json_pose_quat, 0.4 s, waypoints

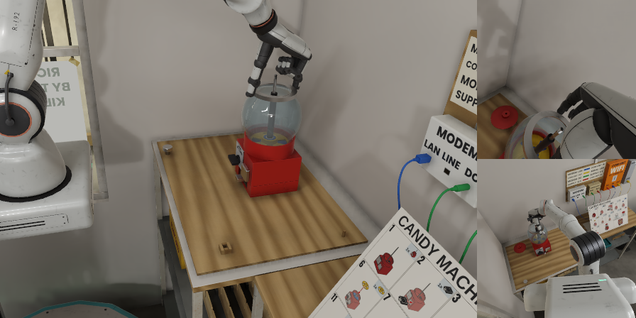R 677 89 309, -1 12 -99, 98 18 1, 86, tips 21 -10 177, 21 131 178, 9 64 89, -14 61 79, -31 59 72. Base. Camera 248 -882 701, 28 81 -51, 95 -30 5
{"arm": {"position": [0.677, 0.089, 0.309], "rotation": [0.045, -0.640, -0.766, -0.044], "gripper": 0.086, "thumb": [0.021, -0.010, 0.177], "index": [0.021, 0.131, 0.178], "middle": [0.009, 0.064, 0.089], "ring": [-0.014, 0.061, 0.079], "little": [-0.031, 0.059, 0.072]}, "base": [0.000, 0.000, 0.000]}

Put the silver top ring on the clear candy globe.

{"arm": {"rotation": [0.044, -0.640, -0.766, -0.045], "gripper": 0.096, "thumb": [0.021, -0.014, 0.176], "index": [0.021, 0.143, 0.178], "middle": [0.009, 0.062, 0.099], "ring": [-0.014, 0.059, 0.085], "little": [-0.031, 0.058, 0.077]}}
